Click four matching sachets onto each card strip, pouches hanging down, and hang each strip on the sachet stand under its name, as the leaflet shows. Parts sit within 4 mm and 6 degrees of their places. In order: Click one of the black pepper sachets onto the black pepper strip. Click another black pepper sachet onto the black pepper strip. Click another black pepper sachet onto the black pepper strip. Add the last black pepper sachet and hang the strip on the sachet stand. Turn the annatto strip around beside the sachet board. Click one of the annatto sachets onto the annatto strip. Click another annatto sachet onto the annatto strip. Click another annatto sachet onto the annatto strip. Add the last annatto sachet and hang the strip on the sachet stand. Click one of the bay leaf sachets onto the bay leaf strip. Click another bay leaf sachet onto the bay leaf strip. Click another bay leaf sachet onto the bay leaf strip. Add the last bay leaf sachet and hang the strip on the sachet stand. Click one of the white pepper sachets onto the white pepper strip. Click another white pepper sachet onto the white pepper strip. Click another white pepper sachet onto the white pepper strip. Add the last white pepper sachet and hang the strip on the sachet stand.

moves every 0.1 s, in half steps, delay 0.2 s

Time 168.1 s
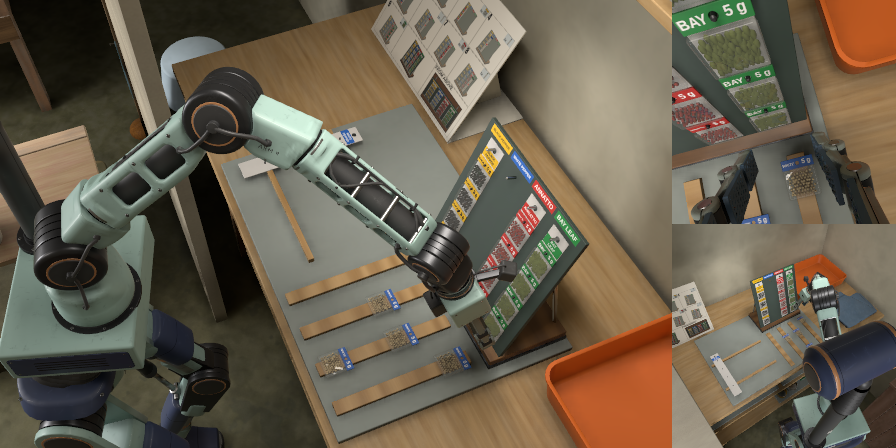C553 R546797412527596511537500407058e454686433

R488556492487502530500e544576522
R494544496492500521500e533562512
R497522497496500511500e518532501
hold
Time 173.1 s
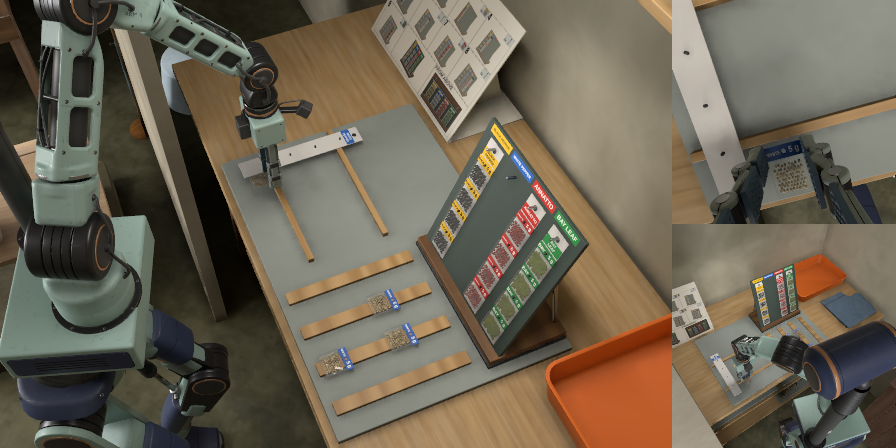C553 R453808512501600500537499407036e398677480

R470514546e483518521
R486510523
hold
hold
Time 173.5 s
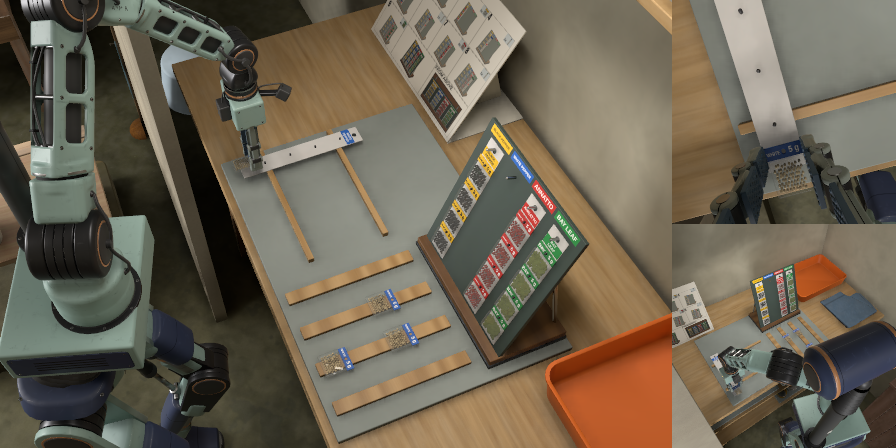C553 R444810525500600499537499407036e391681486

hold
hold
hold
hold
R501500497
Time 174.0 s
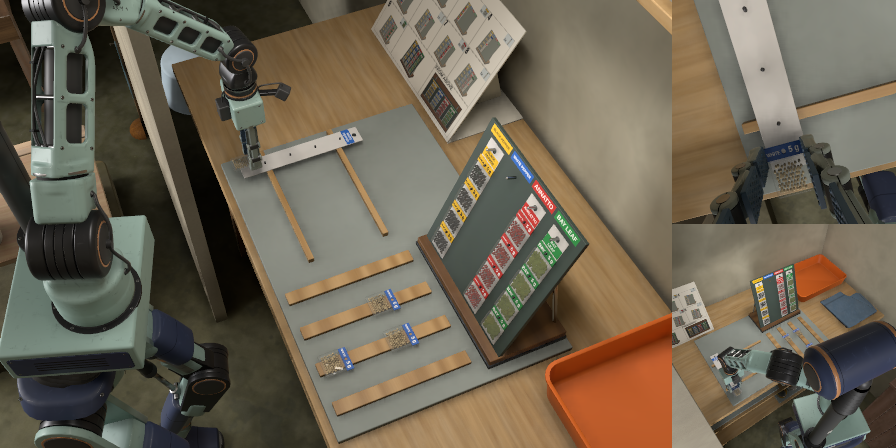C553 R444810525500600500537500407036e391682486

hold
hold
hold
R514506507
R527512512
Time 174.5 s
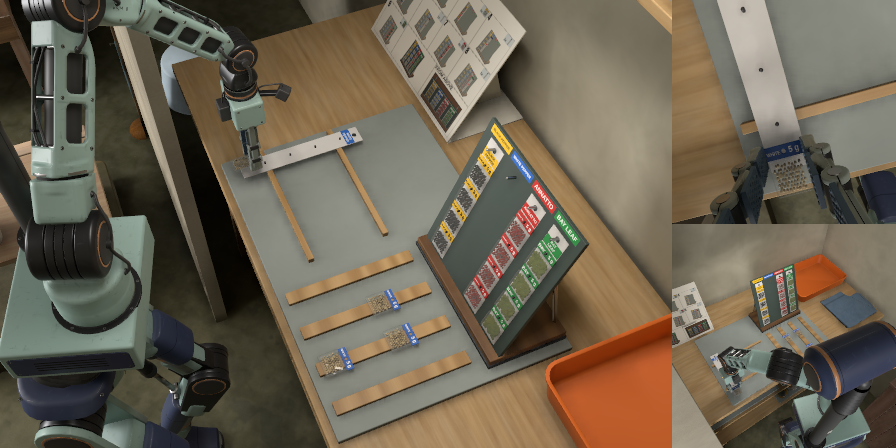C553 R444810525500600500537500407036e391682486

R524514511
R515510509502500499500
R509510505
R505510502
